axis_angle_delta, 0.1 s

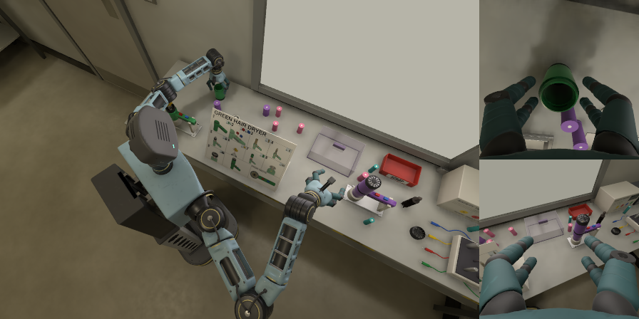R 460 -394 1171, 82 0 -58, 1 -100 0, 74, tips 19 -45 131, 19 45 131, -19 45 131, -19 -45 131. L 561 412 880, 0 0 -100, 50 -87 0, 68, tips 19 42 131, 19 -42 131, -19 -42 131, -19 42 131. Base. Camera 61 -414 1997, 25 33 -91, 77 -64 -2

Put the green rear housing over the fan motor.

right position: 0.0 0.0 0.0; rotation: 0.43 0.90 -0.10 0.1; gripper: 7.4; thumb: 0.0 0.0 0.0; index: 0.0 0.0 0.0; middle: 0.0 0.0 0.0; ring: 0.0 -0.1 0.0
left position: 0.0 0.0 -1.3; rotation: 0.31 -0.94 0.14 0.2; gripper: 6.8; thumb: 0.0 0.0 0.0; index: 0.0 0.0 0.0; middle: 0.0 0.0 0.0; ring: 0.0 0.0 0.0
base: 0.0 0.0 0.0
